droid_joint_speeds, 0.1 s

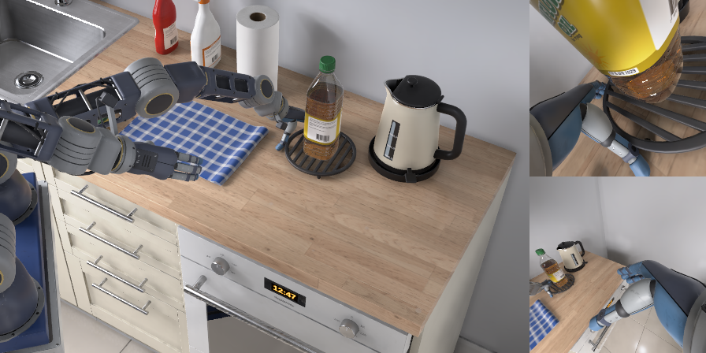R joints 2 -22 2 145 75 12 -16, 553 -59 1307, 37 65 -66, 83 -54 -8, 81, tips 13 -10 103, 18 89 104, 3 90 105, -11 90 102. L joints 15 83 -15 43 58 22 -35, 930 348 907, 11 -19 -98, -93 -35 -3, 81, tips 11 31 89, 16 -112 88, 3 -111 91, -11 -111 88. Torso joints 684. Camera 449 -1115 2290, 18 69 -70, 97 -24 1

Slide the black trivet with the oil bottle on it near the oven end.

[0.00, 0.00, 0.00, 0.00, 0.00, 0.00, 0.00, 0.00, 0.000, 0.000, 0.000, 0.000, 0.000, 0.000, 0.000, 0.000, 0.000, 0.000, 0.000, 0.000, -0.08, -0.17, 0.33, 0.36, 0.09, -0.30, -0.31, 0.00, 0.010, 0.001, -0.001, 0.009, 0.004, -0.001, 0.000, 0.000, 0.000, 0.000, 0.000, 0.000, 0.000]
